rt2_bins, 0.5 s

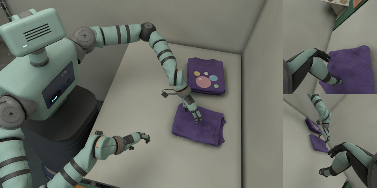R 498 -46 150, 21 27 -94, 58 74 34, 49, tips 13 9 105, 18 70 105, 3 70 105. L 636 225 77, 22 8 -97, -85 50 -15, 65, tips 13 -1 105, 18 -80 106, 3 -78 106. Base. Camera 695 -429 1018, -27 55 -79, 90 44 0

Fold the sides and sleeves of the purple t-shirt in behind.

0 128 128 128 128 128 128 100 128 128 128 128 128 128 128 128 128 111 125 128 133 107 172 77 128 126 128 128 132 128 128 129 128 128 128 128
